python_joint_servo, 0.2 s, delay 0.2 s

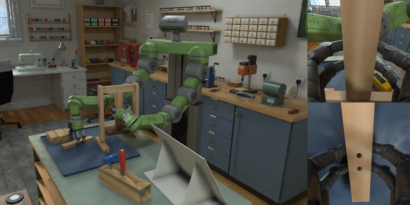R joints 11 45 10 45 139 123 47, 659 -309 22, 1 2 -100, 18 98 2, 28, tips 18 -21 145, 18 23 145, -18 23 145, -18 -21 145. L joints -10 31 16 53 -139 141 136, 492 -111 236, -50 -87 3, -87 50 0, 42, tips 19 31 143, 18 -27 144, -18 -27 144, -18 31 145. Torso joints 683. Base. Camera 1688 1002 747, -78 -56 -28, -58 81 2
right.servo_j([0.199, 0.783, 0.170, 0.781, 2.421, 2.141, 0.815])
right.gripper.move(0.028)
right.move_thumb(0.018, -0.021, 0.145)
right.move_index(0.018, 0.023, 0.145)
right.move_middle(-0.018, 0.023, 0.145)
right.move_ring(-0.018, -0.021, 0.145)
left.servo_j([-0.168, 0.538, 0.277, 0.925, -2.434, 2.464, 2.371])
left.gripper.move(0.042)
left.move_thumb(0.019, 0.031, 0.143)
left.move_index(0.018, -0.027, 0.144)
left.move_middle(-0.018, -0.027, 0.144)
left.move_ring(-0.018, 0.031, 0.145)
torso.move(0.683)
base.move(0.000, 0.000, 0.000)

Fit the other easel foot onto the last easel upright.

right.servo_j([0.198, 0.778, 0.172, 0.786, 2.421, 2.140, 0.816])
right.gripper.move(0.032)
right.move_thumb(0.018, -0.024, 0.145)
right.move_index(0.018, 0.025, 0.146)
right.move_middle(-0.018, 0.026, 0.146)
right.move_ring(-0.018, -0.023, 0.145)
left.servo_j([-0.167, 0.536, 0.279, 0.927, -2.430, 2.463, 2.380])
left.gripper.move(0.028)
left.move_thumb(0.018, -0.017, 0.117)
left.move_index(0.017, 0.031, 0.102)
left.move_middle(-0.019, 0.031, 0.101)
left.move_ring(-0.019, -0.032, 0.101)
